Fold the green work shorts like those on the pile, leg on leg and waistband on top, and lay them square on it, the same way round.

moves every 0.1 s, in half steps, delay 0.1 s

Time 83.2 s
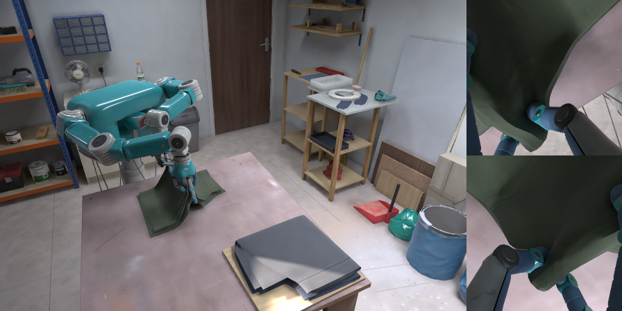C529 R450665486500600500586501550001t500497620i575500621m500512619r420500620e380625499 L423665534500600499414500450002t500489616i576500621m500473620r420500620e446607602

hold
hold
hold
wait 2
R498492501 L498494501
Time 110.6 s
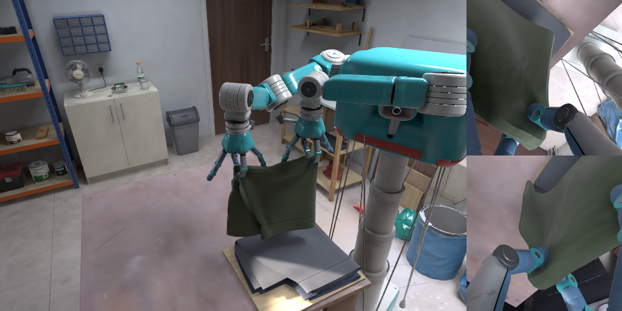C529 R499612432500600501534501406000t500497620i575500621m500511619r417500619e529577495 L550613450500600500466499594002t500488616i576500621m500474621r417500619e614556417

hold
hold
hold
hold
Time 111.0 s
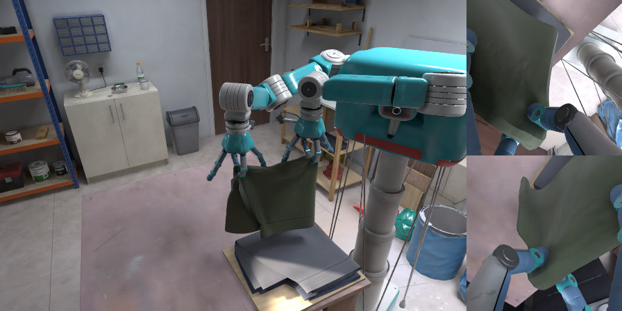C529 R499612432500600501534501406000t500497620i575500621m500511619r417500619e529577495 L550613450500600500466499594002t500488616i576500621m500474621r417500619e614556417

hold
hold
hold
hold
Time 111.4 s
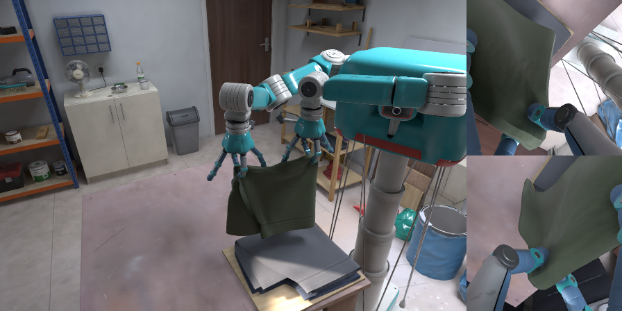C529 R499612432500600501534501406000t500497620i575500621m500511619r417500619e529577495 L550613450500600500466499594002t500488616i576500621m500474621r417500619e614556417

hold
hold
hold
hold
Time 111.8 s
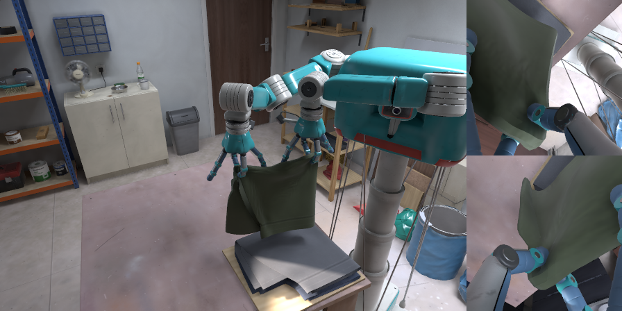C529 R499612432500600501534501406000t500497620i575500621m500511619r417500619e529577495 L550613450500600500466499594002t500488616i576500621m500474621r417500619e614556417

hold
hold
hold
hold
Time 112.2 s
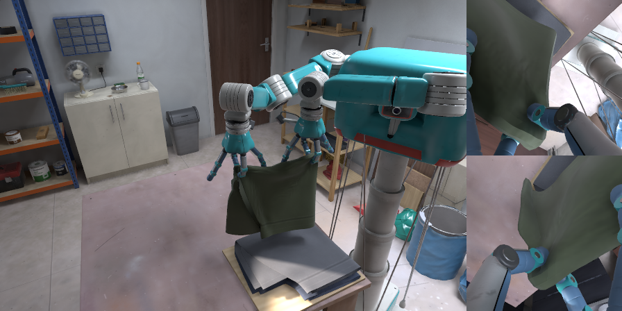C529 R499612432500600501534501406000t500497620i575500621m500511619r417500619e529577495 L550613450500600500466499594002t500488616i576500621m500474621r417500619e614556417

hold
hold
B506500500
B517500500
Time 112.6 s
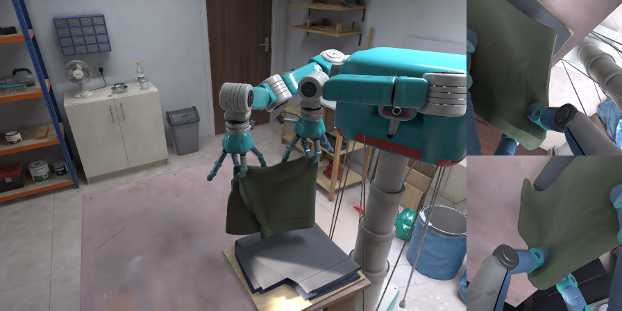C529 R499611432499600501534501406000t500497620i575500621m500511619r417500619e529577494 L550613450500600500466500594002t500488616i576500621m500474621r417500619e614556416

B526500500
B525500503
B514500505
hold
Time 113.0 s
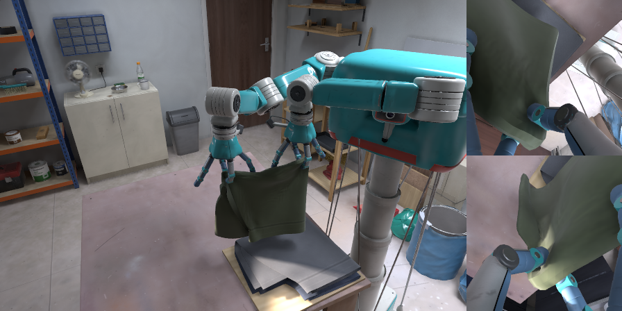C529 R490613424500600501534501406000t500497620i575500621m500511619r417500619e522577488 L541614442500600501466499594002t500488616i576500621m500474621r417500619e607556410

hold
hold
hold
hold
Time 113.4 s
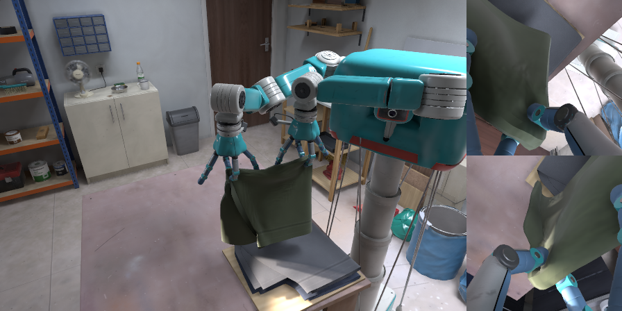C529 R493611426499600500534500406000t500497620i575500621m500511619r417500619e522578488 L545612445499600500465500594002t500488616i576500621m500474621r417500619e608555410

hold
hold
hold
hold
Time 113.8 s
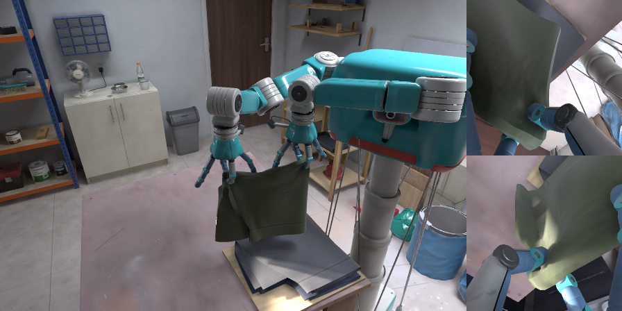C529 R492612425499600501534501406000t500497620i575500621m500511619r417500619e522577488 L543613444500600500466500594002t500488616i576500621m500474621r417500619e607556410

hold
hold
hold
R515492495496500500500 L514496498496500500500
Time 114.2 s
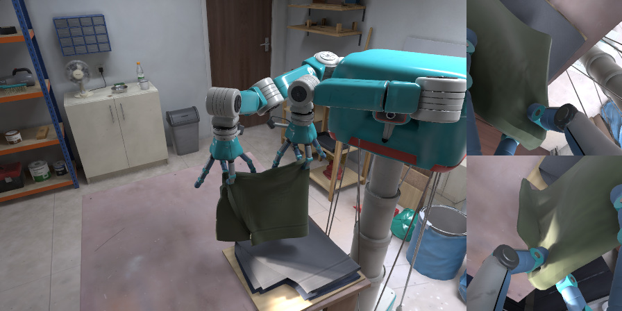C529 R491612425500600501534501406000t500497620i575500621m500511619r417500619e522577488 L543613443500600501466499594002t500488616i576500621m500474621r417500619e607556410

R523494483493498499500 L522496486492498497500
R528498470490498498500 L524498476491498495500
R529498467489498496500 L526498475491498495500
R534496469488498497500 L531496475489498496500
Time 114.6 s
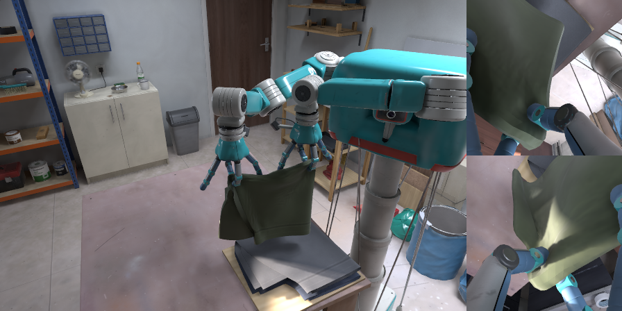C529 R496612420501600495535495406000t500497620i575500621m500511619r417500619e523578487 L547613440502600496465505593001t500488616i576500621m500474621r417500619e608555408

R538494467488498497500 L534496474487498495500
R538496463487498495500 L535498471487496495500
R539496460485498496500 L536498468486496493500
R540496458485498496500 L537498466486498493500
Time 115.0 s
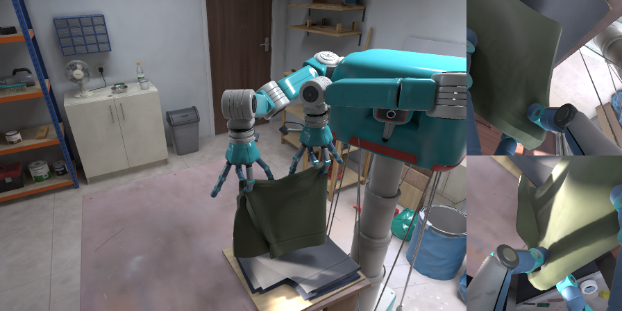C529 R503612412504599486536486408000t500497620i575500621m500511619r417500619e526580485 L554613433506599487463514592001t500488616i576500621m500473621r417500619e611552403

R541496460485498496500 L537498466486498493500
R543496459484498494500 L540498467486496493500
R545498458484498494500 L540498467486496493500
R544498456485498496500 L539496465484496494500
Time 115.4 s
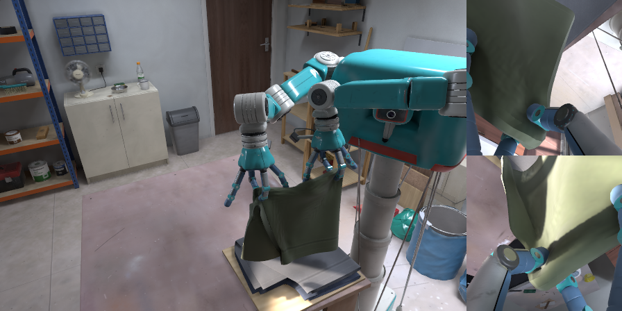C529 R512612402508597475537474411000t500498620i575500621m500511620r417500619e529582482 L562614425511597477462526589001t500488616i576500621m500473621r417500619e614550399

R542496457485498496500 L537496466484498494500
R541496460485496496500 L538498467486498493500
R539496460485496496500 L537498470487496495500
R538496463485498496500 L535498471487496495500
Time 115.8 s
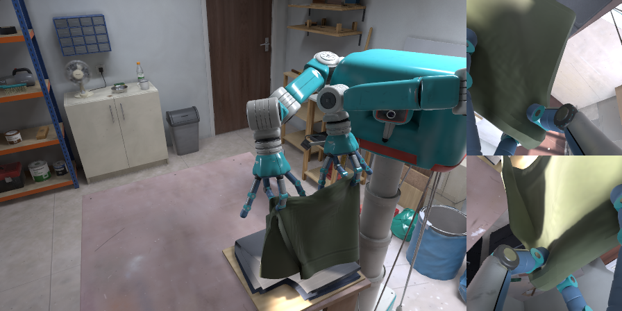C529 R521612393512593465538464415000t500498620i575500621m500511620r417500619e533583478 L570614418516593467462537585001t500488616i576500621m500473621r417500619e618547395

R536496464486498498500 L533498472489498494500
R534496467488498497500 L532498473489498494500
R532496468488498497500 L529498476489498494500
R527496472489500496500 L526498480489498496500
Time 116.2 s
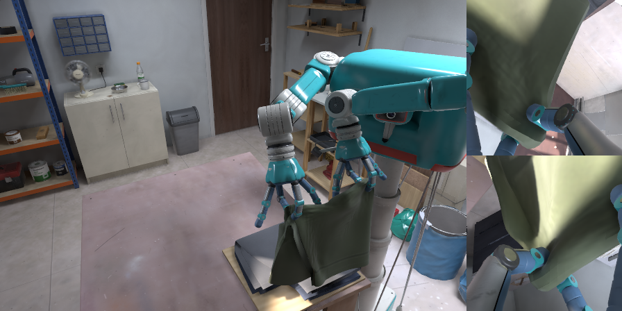C529 R528612384515589457539455420000t500498620i575500621m500512620r417500619e537584476 L576614411520589459462545580001t500488616i576500621m500473621r417500619e621546392

R525496478490500498500m500466469 L523498483492498497500
R515496489 L515496489495498498500
R505496498
hold
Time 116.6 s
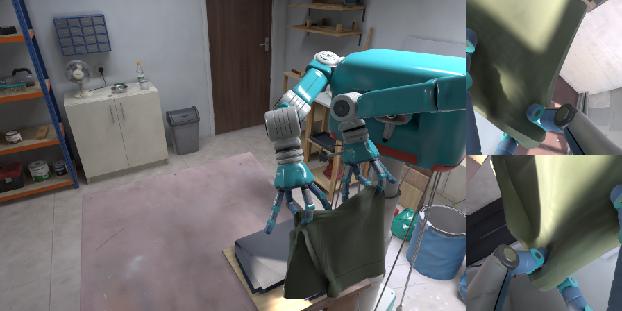C529 R532612380516586452538450422000t500498620i575500621m500512620r417500619e540584474 L580614407522587455462550578001t500488616i576500621m500473621r417500619e623545390

hold
R503496501
hold
hold
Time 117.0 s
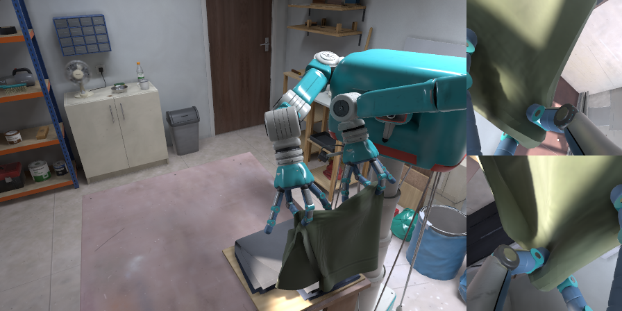C529 R532612380516586452538450422000t500498620i575500621m500512620r417500619e540584474 L580614407522587455462550578001t500488616i576500621m500473621r417500619e623545390

hold
hold
hold
hold
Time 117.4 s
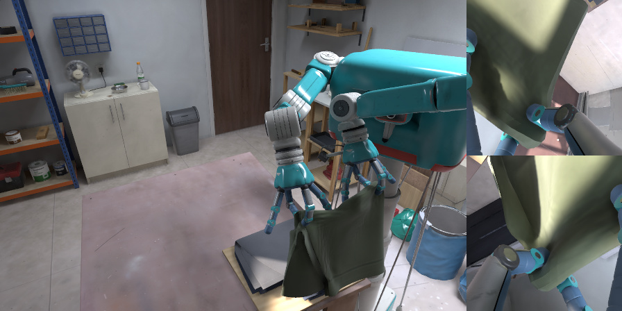C529 R532612380516586452538450422000t500498620i575500621m500512620r417500619e540584474 L580614407522587455462550578001t500488616i576500621m500473621r417500619e623545390

hold
hold
hold
hold
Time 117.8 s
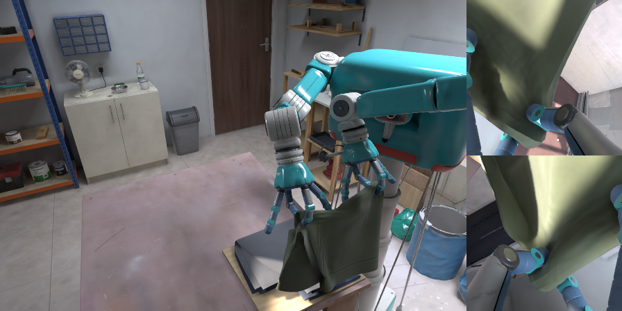C529 R532612380516586452538450422000t500498620i575500621m500512620r417500619e540584474 L580614407522587455462550578001t500488616i576500621m500473621r417500619e623545390

hold
hold
hold
hold
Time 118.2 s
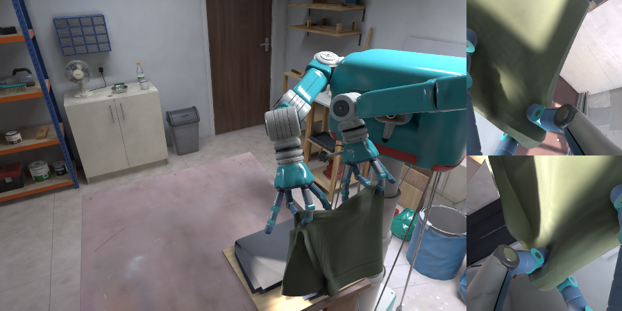C529 R532612380516586452538450422000t500498620i575500621m500512620r417500619e540584474 L580614407522587455462550578001t500488616i576500621m500473621r417500619e623545390

hold
hold
hold
hold
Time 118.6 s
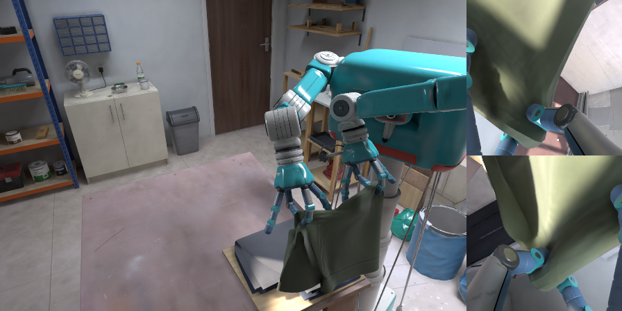C529 R532612380516586452538450422000t500498620i575500621m500512620r417500619e540584474 L580614407522587455462550578001t500488616i576500621m500473621r417500619e623545390

hold
hold
hold
hold
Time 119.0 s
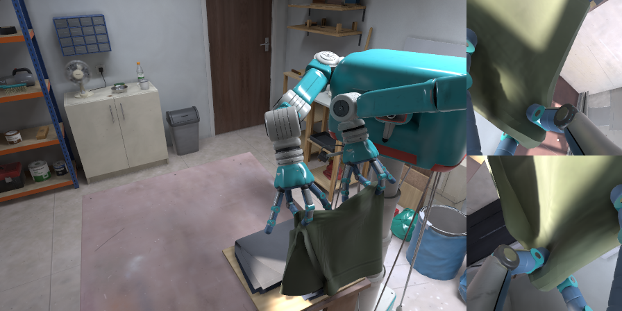C529 R532612380516586452538450422000t500498620i575500621m500512620r417500619e540584474 L580614407522587455462550578001t500488616i576500621m500473621r417500619e623545390

R500496509504500505500 L498496510506500504500
R496494515510500508500 L495494518511500506500
R494494520516500510500 L495492522517500508500
R493494523517500512500 L493492523519500509500
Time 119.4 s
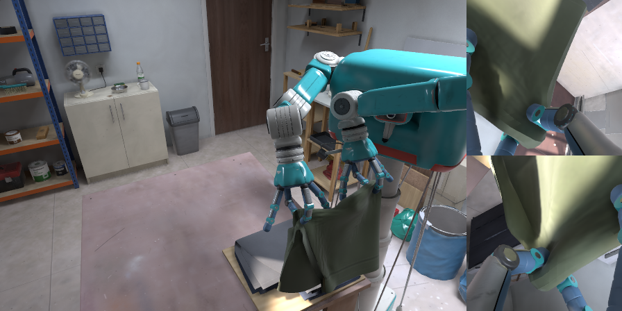C529 R531612383512590459541458419000t500498620i575500621m500512620r417500619e540582473 L579614410519590462460543581001t500488616i576500621m500473621r417500619e624545389

R491494524517502514500 L492490526520500511500
R489494525520502515500 L490490526523500512500
R490494526523502516500 L489490529523498512500
R491494528521500517500 L491492528523498512500
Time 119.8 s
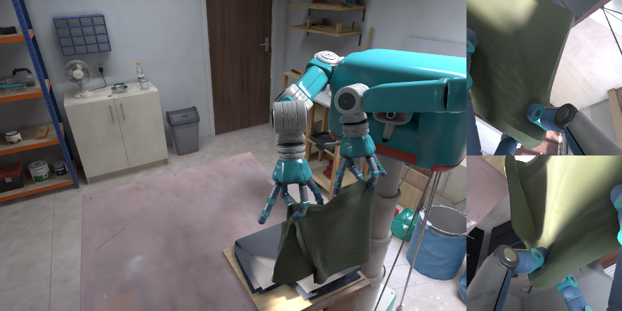C529 R528612387503595470543472414000t500498620i575500621m500511620r417500619e541579472 L576613415512596475457528586001t500488616i576500621m500473621r417500619e626546387

R491494528521500517500 L491492528523500512500
R488496527521502517500 L491492528523500512500
R491496524520502515500 L490492526523500512500
R493496523517500514500i500500501 L491492524520500511500
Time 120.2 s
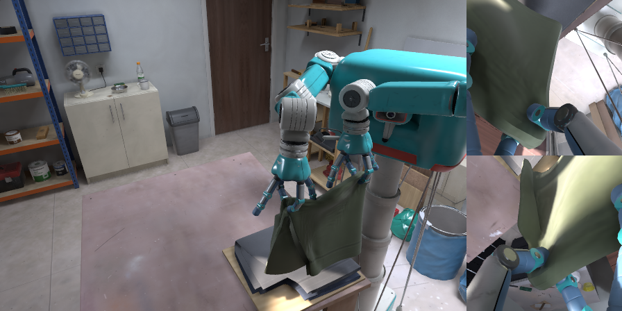C529 R526611393491599486545491411000t500498620i575500621m500511620r417500619e543575471 L573612421504600492455509589001t500488616i576500621m500473621r417500619e628548383

R494494520517500512500 L495492522518500510500
R495496518513500509500 L496492520514500507500
R498496510508500507500 L499494512509500505500
R500496504 L500496504
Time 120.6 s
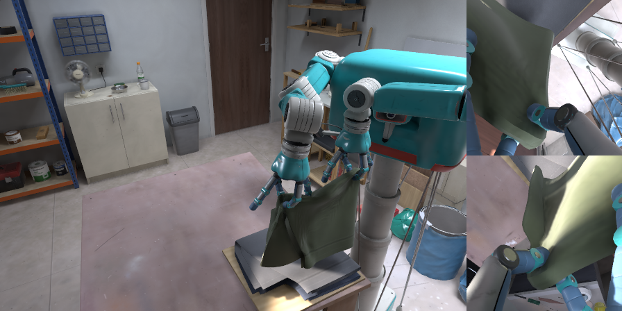C529 R524611397483599496545504411000t500498620i576500622m500511620r417500619e545572469 L572611425498600504455496589001t500488616i576500621m500474621r417500619e630551381

hold
hold
hold
hold
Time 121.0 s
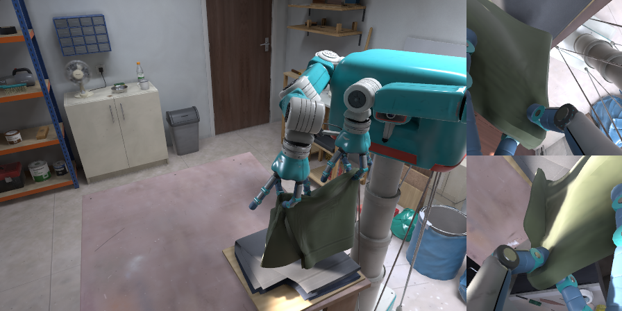C529 R524611397482598497545505411000t500498620i576500622m500511620r417500619e546572469 L571611425498600505455495589001t500488616i576500621m500474621r417500619e631551381

hold
hold
hold
hold
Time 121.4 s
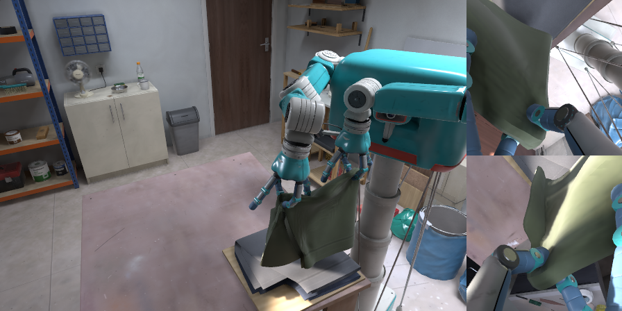C529 R524611397482598497545505411000t500498620i576500622m500511620r417500619e546572469 L571611425498600505455495589001t500488616i576500621m500474621r417500619e631551381

hold
hold
hold
hold
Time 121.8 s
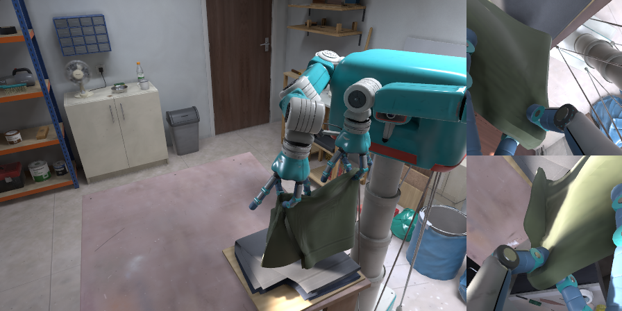C529 R524611397482598497545505411000t500498620i576500622m500511619r417500619e546572469 L571611425498600505455495589001t500488616i576500621m500474621r417500619e631551381

hold
hold
hold
hold
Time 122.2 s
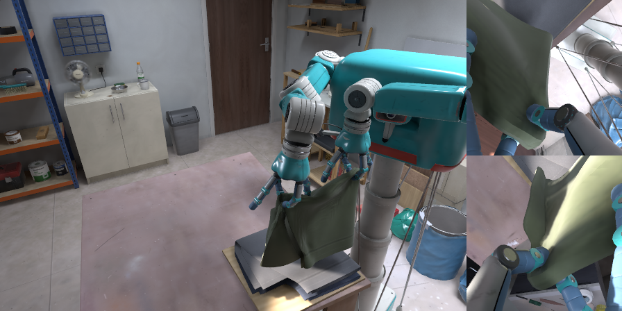C529 R524611397482598497545505411000t500498620i576500622m500511619r417500619e546572469 L571611425498600505455495589001t500488616i576500621m500474621r417500619e631551381

hold
hold
hold
hold
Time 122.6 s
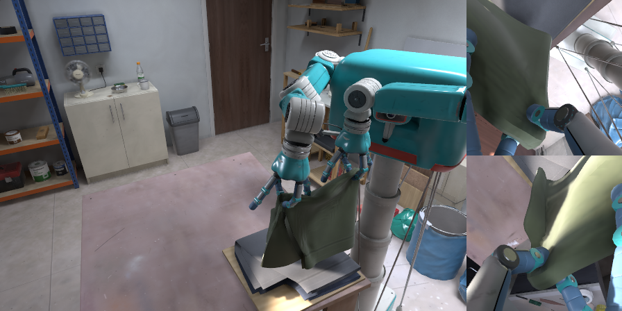C529 R524611397482598497545505411000t500498620i576500622m500511619r417500619e546572469 L571611425498600505455495589001t500488616i576500621m500474621r417500619e631551381

hold
hold
hold
hold
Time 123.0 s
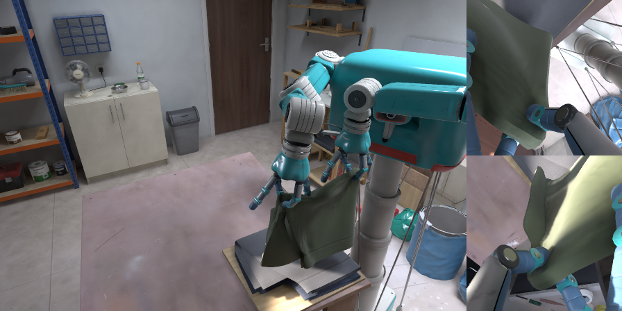C529 R524611397482598497545505411000t500498620i576500622m500511619r417500619e546572469 L571611425498600505455495589001t500488616i576500621m500474621r417500619e631551381

hold
hold
hold
hold
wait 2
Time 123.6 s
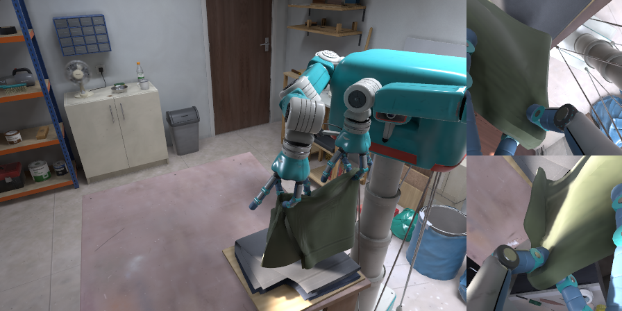C529 R524611397482598497545505411000t500498620i576500622m500511619r417500619e546572469 L571611425498600505455495589001t500488616i576500621m500474621r417500619e631551381

hold
hold
hold
hold
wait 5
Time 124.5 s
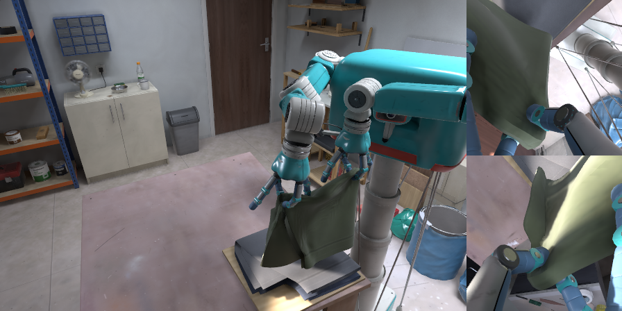C529 R524611397482598497545505411000t500498620i576500622m500511619r417500619e546572469 L571611425498600505455495589001t500488616i576500621m500474621r417500619e631551381

hold
hold
hold
hold
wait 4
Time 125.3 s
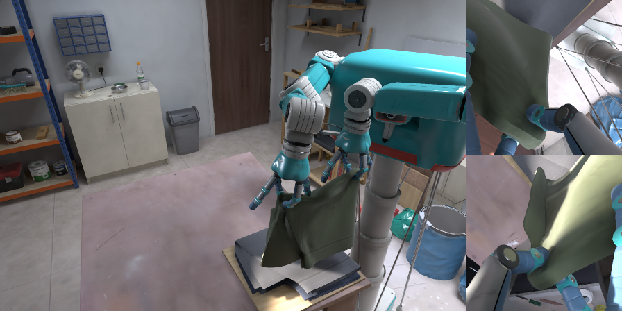C529 R524611397482598497545505411000t500498620i576500622m500511619r417500619e546572469 L571611425498600505455495589001t500488616i576500621m500474621r417500619e631551381

hold
hold
hold
hold
hold
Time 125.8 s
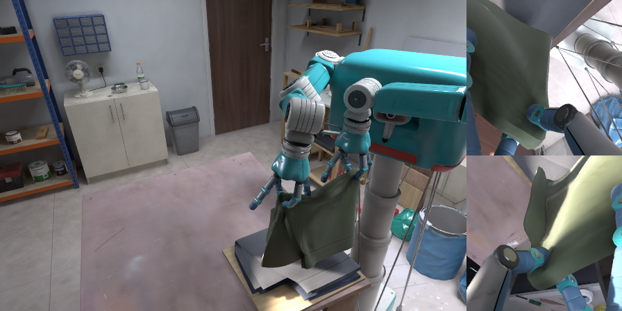C529 R524611397482598497545505411000t500498620i576500622m500511619r417500619e546572469 L571611425498600505455495589001t500488616i576500621m500474621r417500619e631551381

hold
hold
hold
hold
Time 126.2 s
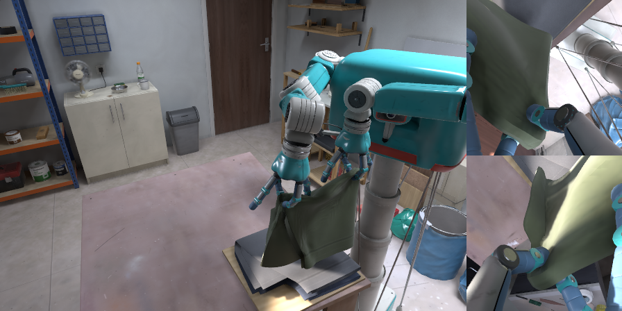C529 R524611397482598497545505411000t500498620i576500622m500511619r417500619e546572469 L571611425498600505455495589001t500488616i576500621m500474621r417500619e631551381

hold
R500502509502502495500 L500492509503500497500
R499506518505502491500 L497486517504500494500
R498510525506502489500 L495484522503500492500
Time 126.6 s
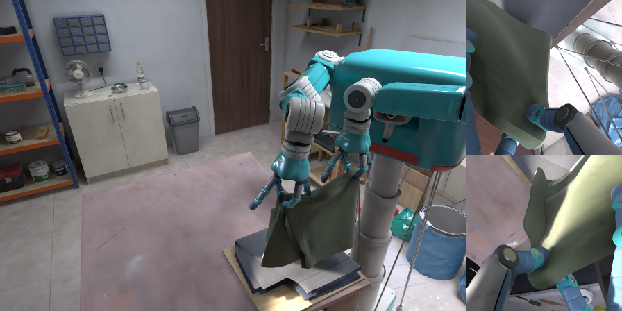C529 R524612398485599498545505411000t500498620i576500622m500511619r417500619e545573470 L571611426499600506455494589001t500488616i576500621m500474621r417500619e629551382

R499510527507500486500 L494482525503500492500
R500512529508500483500 L494480527505500491500
R500514529508502483500 L494478527506500489500
R499514531508502483500 L493478527506502489500
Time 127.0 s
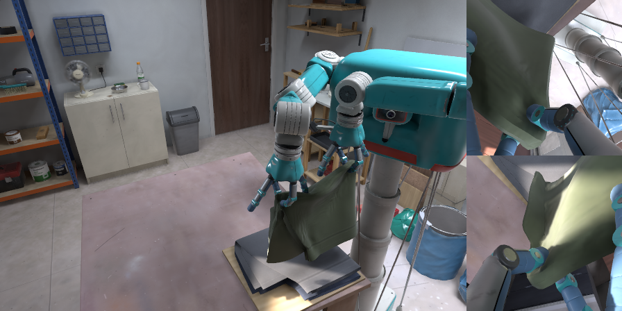C529 R524615404496600503545505411000t500498620i576500622m500511620r417500619e542576472 L570607431506599509455494589001t500488616i576500621m500474621r417500619e625551386

R497516532510502482500 L491478528504502489500
R497516532510502482500 L493478527504500489500
R501514530508502483500 L494478527505500491500
R500514529509500485500 L494480525505500491500
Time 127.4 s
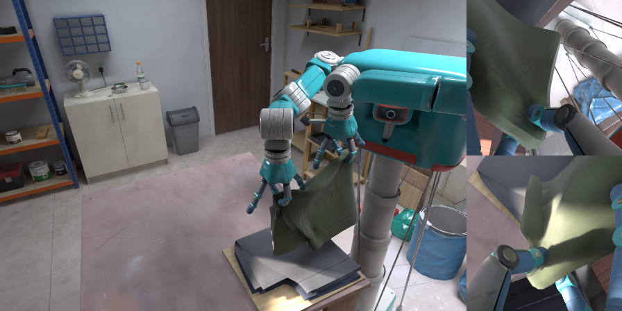C529 R523619409507599509544505410000t500498620i576500622m500511620r417500619e539578473 L568604436513598512456495589001t500488616i576500621m500474621r417500619e621550390

R499512527509500485500 L493482523505500491500
R498510525507502486500 L495482522505500491500
R498510521504502489500 L497484519504500494500
R501504513 L499490512
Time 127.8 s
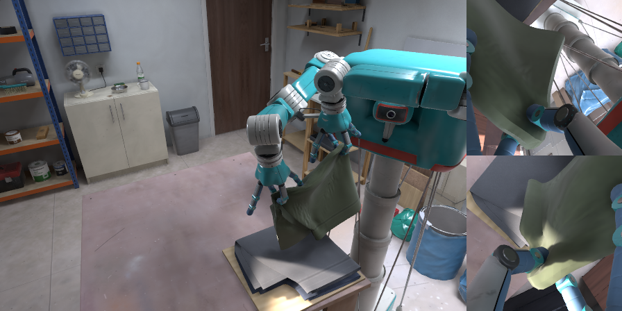C529 R523622415519597514544505410000t500498620i576500622m500511620r417500619e537580475 L566601441520597516455494589001t500488616i576500621m500474621r417500619e617550395

R502500505502500499500
L503494503
R502496499
hold
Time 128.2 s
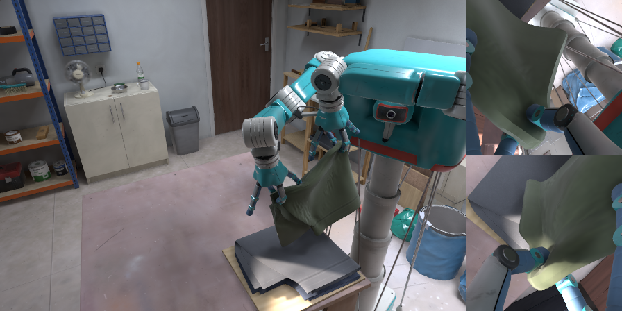C529 R523623417521596516544505411000t500498620i576500622m500511620r417500619e537581476 L566600442521596517455494589001t500488616i576500621m500474621r417500619e616550396

hold
hold
L503496501
hold
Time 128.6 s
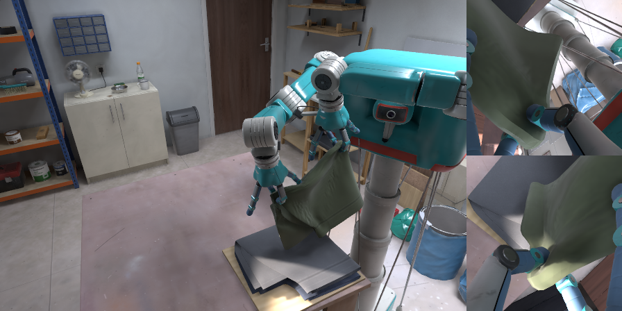C529 R523623416521596516544505411000t500498620i576500622m500511620r417500619e537581475 L566600442521596517455494589001t500488616i576500621m500474621r417500619e616550396

hold
hold
hold
hold
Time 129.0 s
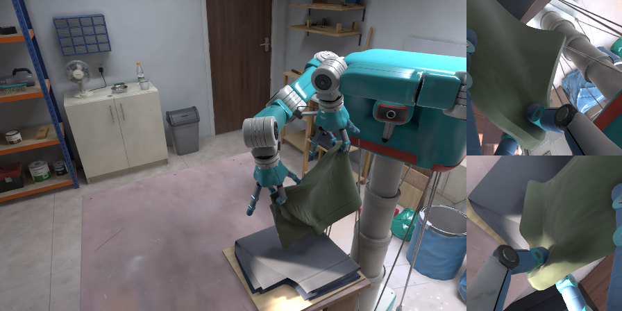C529 R523623416521596516544505411000t500498620i576500622m500511620r417500619e537581475 L566600442521596517455494589001t500488616i576500621m500474621r417500619e616550396

hold
hold
hold
hold
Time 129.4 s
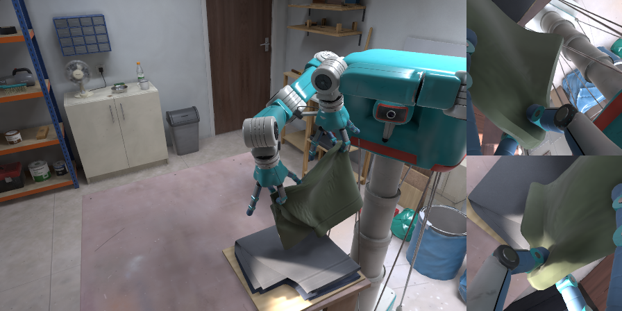C529 R523623416521596516544505411000t500498620i576500622m500511620r417500619e537581475 L566600442521596517455494589001t500488616i576500621m500474621r417500619e616550396

hold
hold
hold
hold
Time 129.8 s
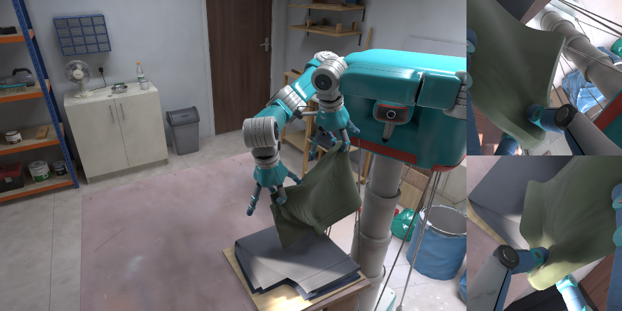C529 R523623416521596516544505411000t500498620i576500622m500511620r417500619e537581475 L566600442521596517455494589001t500488616i576500621m500474621r417500619e616550396

hold
hold
hold
hold
